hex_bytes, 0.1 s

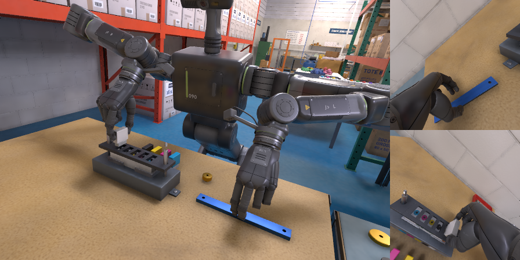R -176 242 533, 0 100 1, -46 1 -89, 21, tips 15 23 124, 15 72 125, 7 44 63, -10 41 57, -22 41 52. L 135 325 385, 0 100 0, 46 0 89, 33, tips 15 -23 124, 23 -71 125, 6 -71 125, -10 -40 66, -22 -39 60. Base. Camera 1161, 3 38 93, 100 -9 0

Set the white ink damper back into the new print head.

800800800800800800F0C8008008008008008008008008008008008007FA8107F1800800800800800800A79800800800800800800800800800800800800800800800800800800
